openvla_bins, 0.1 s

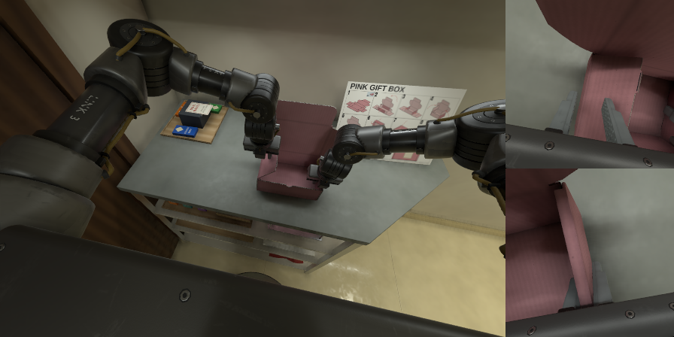R 254 51 743, 6 31 95, 98 16 -12, 9. L 37 -50 678, 8 29 95, 98 16 -13, 36. Base. Head 11 54. Camera 653, 0 -58 -81

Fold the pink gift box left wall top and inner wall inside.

128 128 128 128 128 128 0 129 130 131 128 128 128 134 128 128 128 128 128
